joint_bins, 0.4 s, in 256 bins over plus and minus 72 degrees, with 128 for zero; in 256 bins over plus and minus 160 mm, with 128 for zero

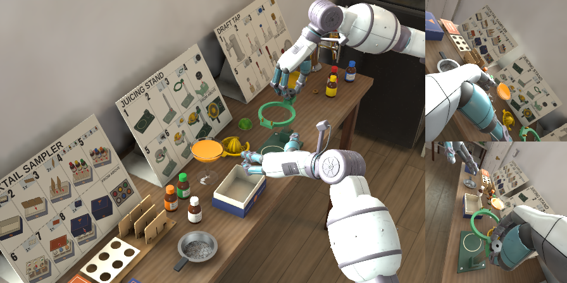R joints 50 54 -29 106 76 -77 -12, 657 -301 216, -2 -1 -100, 70 71 -2, 24, tips 21 36 153, 34 80 154, 9 81 154. L joints 35 35 -35 129 18 -66 124, 642 23 241, 41 -84 -35, -80 -52 31, 119, tips 21 14 152, 30 -130 154, 6 -130 154. Torso joints 555. Base. Camera 423 1129 1163, 26 -74 -63, -95 -33 0

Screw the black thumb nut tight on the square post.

125 124 127 145 78 109 209 19 128 128 128 128 128 128 128 128 128 128 128 128 128 128 128 128 255 128 128 128 128 128 128 128 128 128 127 128 128 128
